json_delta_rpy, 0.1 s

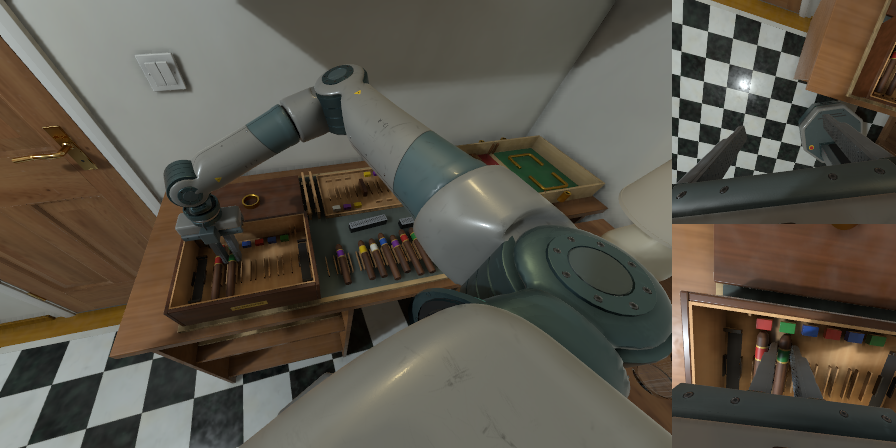R 567 -29 869, 0 0 -100, -42 -91 0, 22. L 483 376 1102, 0 0 -100, 0 -100 0, 128. Base. Head -37 50. Camera 117 -44 1436, 51 -38 -77, -60 -80 0

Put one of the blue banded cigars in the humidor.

{"right": {"position": {"x": -5.4, "y": -9.6, "z": 12.8}}}
